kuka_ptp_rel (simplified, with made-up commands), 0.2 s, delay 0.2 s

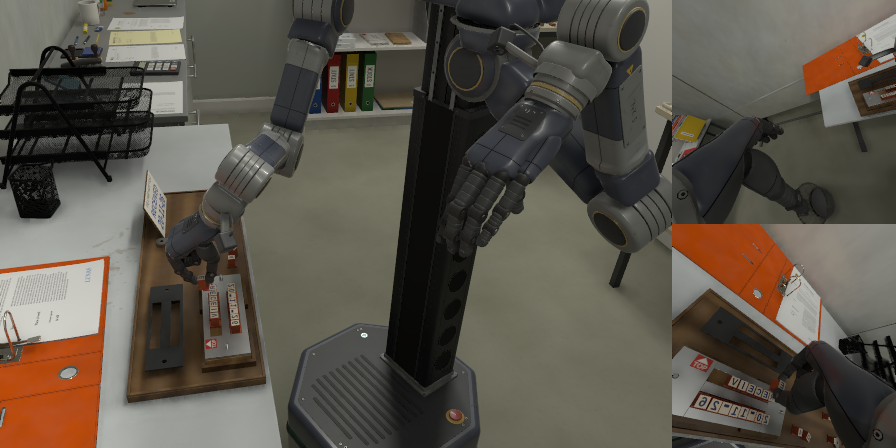R joints -28 40 -20 67 -20 -109 68, 489 5 833, -22 -11 -97, 81 -58 -12, 2, tips 15 34 124, 16 59 126, 6 44 66, -10 41 59, -21 41 53. L joints -87 -67 146 114 81 -112 3, 322 429 1111, 0 0 -100, -100 0 0, 96, tips 15 12 123, 21 -106 124, 4 -106 125, -13 -107 122, -28 -104 102. Torso joints 576. Base. Camera 810 773 1461, -53 -66 -54, -79 61 4

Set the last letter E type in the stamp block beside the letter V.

R: PTP_REL {A1 -2.33, A2 2.88, A3 0.14, A4 -7.05, A5 1.66, A6 4.84, A7 -0.37}
R: GRIP(0.0)
L: PTP_REL {A1 -0.02, A2 -0.05, A3 0.04, A4 0.10, A5 0.06, A6 -0.04, A7 0.12}
